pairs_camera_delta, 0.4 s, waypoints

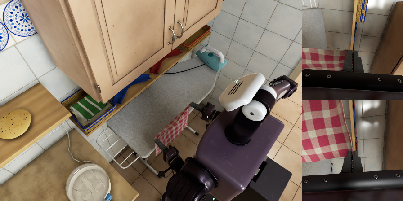R 239 24 1211, -80 -44 41, -6 -62 -78, 2. L 32 210 1082, -60 -60 52, -6 -62 -79, 1. Base. Camera 2140, -2 -58 -81

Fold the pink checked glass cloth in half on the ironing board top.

R: position x=+5 y=+20 z=+23 rotation rx=-0.1 ry=+0.3 rz=-0.1 grip=-2 | L: position x=+5 y=+20 z=+24 rotation rx=-0.6 ry=+0.1 rz=-0.1 grip=-1 | base forward=+0 left=+0 turn_left=+0.0
